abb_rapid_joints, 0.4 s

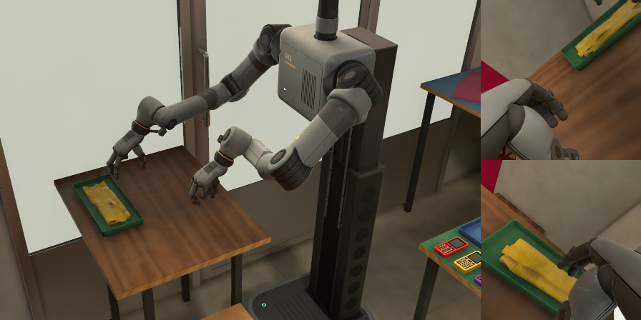R joints 10 38 -19 100 25 -61 24, 592 -302 121, -1 -1 -100, 100 7 -1, 84, tips 17 -4 124, 28 97 125, 6 98 125, -13 40 66. L joints 58 24 -100 109 16 -85 116, 416 -78 93, 0 -1 -100, -100 -3 0, 41, tips 17 -18 124, 26 -75 125, 6 -75 125, -13 -40 66. Torso joints 798. Base. Camera 1032 1304 1187, -40 -74 -53, -88 47 1
T_ROB_R: MoveAbsJ [9.6,38.4,-19.4,100.0,25.2,-60.6,23.6], vmax, fine, tool0;
T_ROB_R: g_MoveTo 84.4;
T_ROB_R: Set_thumb [17.1,-3.6,123.6];
T_ROB_R: Set_index [28.2,97.0,125.0];
T_ROB_R: Set_middle [5.6,97.5,124.5];
T_ROB_R: Set_ring [-13.1,40.5,66.3];
T_ROB_L: MoveAbsJ [58.1,24.2,-100.4,108.6,15.5,-85.1,115.5], vmax, fine, tool0;
T_ROB_L: g_MoveTo 40.7;
T_ROB_L: Set_thumb [16.9,-17.9,123.7];
T_ROB_L: Set_index [26.1,-74.7,124.7];
T_ROB_L: Set_middle [5.6,-75.4,124.5];
T_ROB_L: Set_ring [-13.1,-40.3,66.3];
Set_torso [797.6];
Set_base [0.0,0.0,0.0];

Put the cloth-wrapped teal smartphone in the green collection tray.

Stop;
